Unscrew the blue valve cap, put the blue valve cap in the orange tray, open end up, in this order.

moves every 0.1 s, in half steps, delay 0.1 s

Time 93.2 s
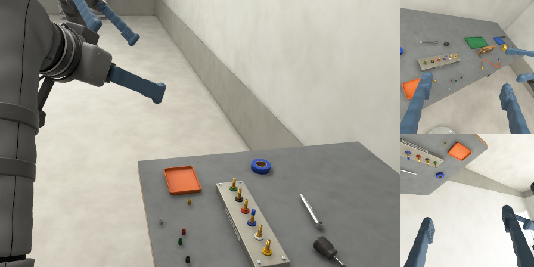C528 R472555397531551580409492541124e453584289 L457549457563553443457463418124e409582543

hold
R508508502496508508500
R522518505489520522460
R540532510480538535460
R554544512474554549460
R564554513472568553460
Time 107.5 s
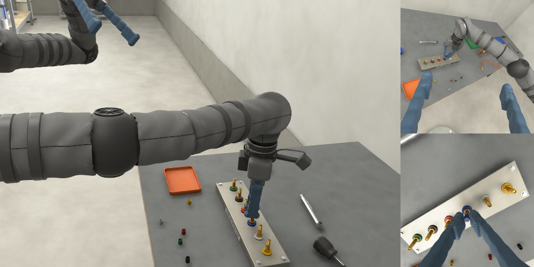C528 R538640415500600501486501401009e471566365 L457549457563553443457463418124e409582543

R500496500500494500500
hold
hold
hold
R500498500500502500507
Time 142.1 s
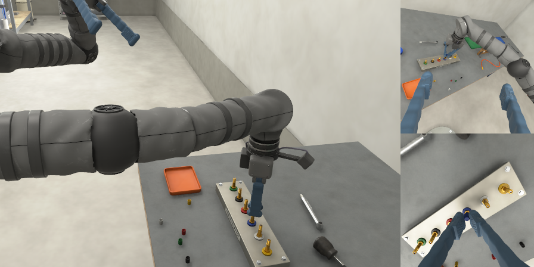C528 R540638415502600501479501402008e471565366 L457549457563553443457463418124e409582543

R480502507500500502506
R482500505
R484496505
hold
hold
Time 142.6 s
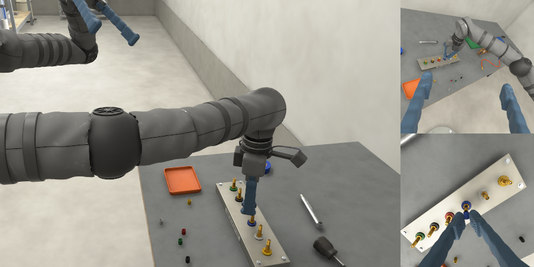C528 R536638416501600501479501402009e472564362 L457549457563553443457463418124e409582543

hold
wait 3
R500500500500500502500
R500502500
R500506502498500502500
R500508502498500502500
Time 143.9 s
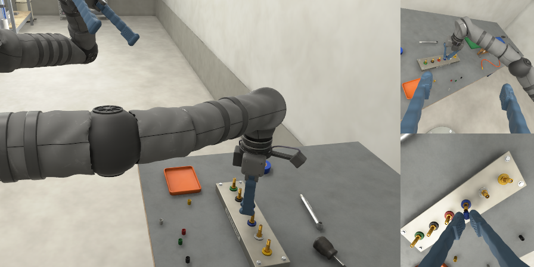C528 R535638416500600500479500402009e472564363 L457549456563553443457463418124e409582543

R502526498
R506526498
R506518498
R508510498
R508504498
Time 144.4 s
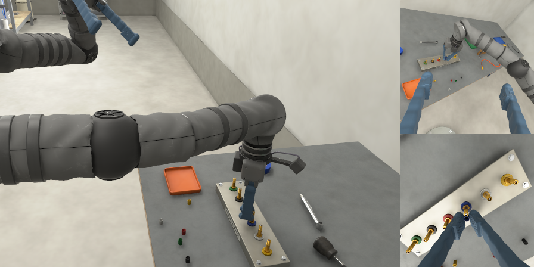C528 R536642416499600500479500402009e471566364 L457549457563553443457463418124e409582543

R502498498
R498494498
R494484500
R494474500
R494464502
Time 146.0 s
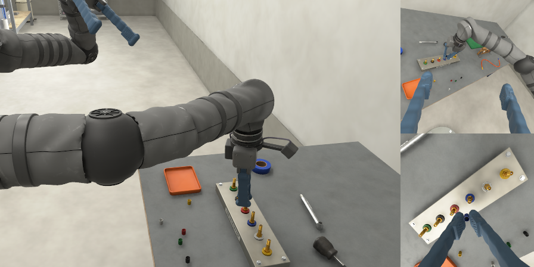C528 R533634419507600504478505403009e474561351 L457549457563553443457463418124e409582543

R422478599540518462500e498530444
R413490606531520473500e498530492
R411498608523520487500
R407512606512520505500
R410522602501520518500
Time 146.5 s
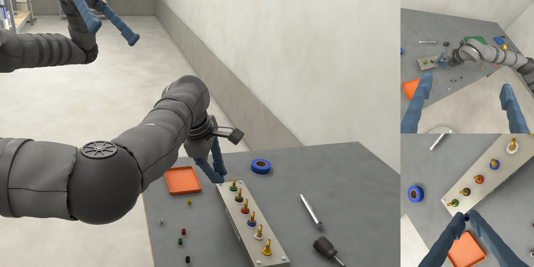C528 R518630439535590525471536412009e474566342 L457549456563553443457463418124e409582543

R412534596489520532500
R414544590478520543500
R425546575472518545500
R439544557472514543500
R456538538476510535500
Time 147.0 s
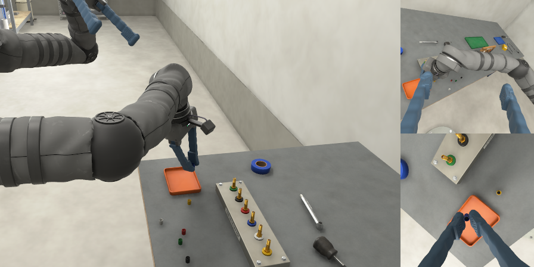C528 R502636456522596516454524415009e470567368 L457549456563553443457463418124e409582543

R473532523483508527500
R483522511489506518500
hold
hold
hold
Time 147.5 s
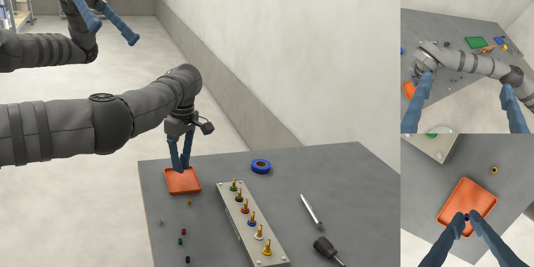C528 R494643463501600501445501416009e464569385 L457549457563553443457463418124e409582543

hold
R502516500
R500532500
R500544500498500502500
R500542500
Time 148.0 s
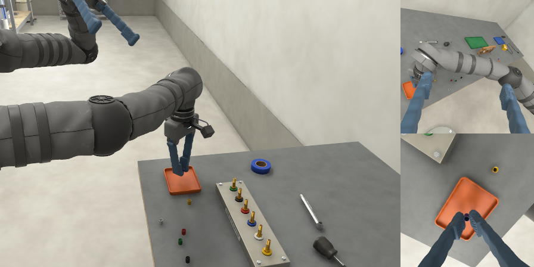C528 R494646463500600500445500417009e463570386 L457549457563553443457463418124e409582543

R500534500
R500524500
R500516500
R500510500500500498510
R500506500500500500507
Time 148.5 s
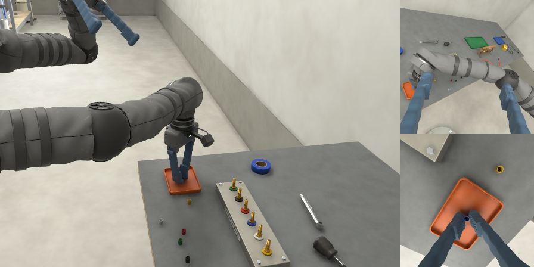C528 R494652463499600499445499417009e462574387 L457549457563553443457463418124e409582543

hold
hold
hold
hold
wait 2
R500486500500500498510
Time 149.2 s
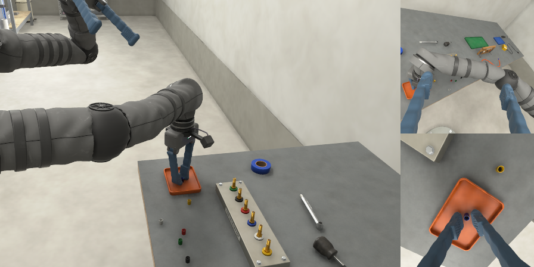C528 R494652463499600499445499417016e462574388 L457549457563553443457463418124e409582543

R500468500
R498446498
R496428496502500500540e515464479
R487406485506500494540e528454445
R477392475515500489538
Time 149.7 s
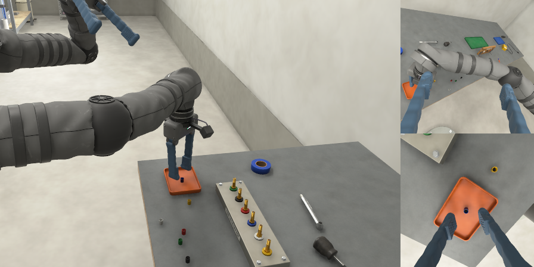C528 R494644463500600500445500417055e463570386 L457549457563553443457463418124e409582543

R466392462523500479500
R456404454531500471500
R452424450533500467500
R454442452535500467500
R462460460531498473500
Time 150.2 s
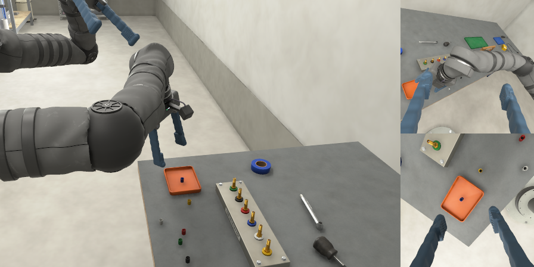C528 R487625456516597516447522418080e472562362 L457549457563552443457463418124e409582543

R469474471525498479500
R479484481517500487500
hold
hold
hold
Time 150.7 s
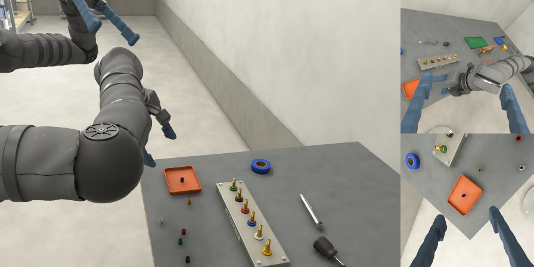C528 R481619450530590532452543424080e474563346 L457549456563553443457463418124e409582543

hold
hold
hold
hold
hold
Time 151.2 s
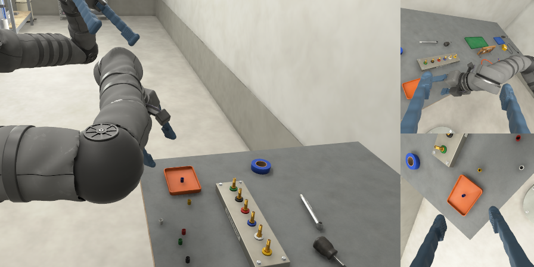C528 R481619450530590532452543424080e474563346 L457549456563553443457463418124e409582543

hold
hold
hold
hold
hold
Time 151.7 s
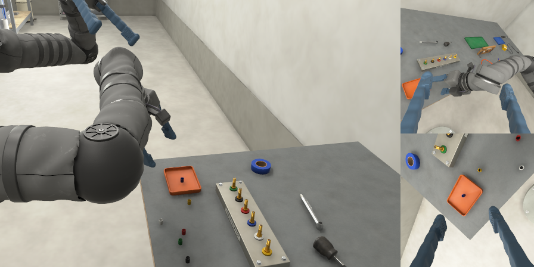C528 R481619450530590532452543424080e474563346 L457549456563553443457463418124e409582543

done
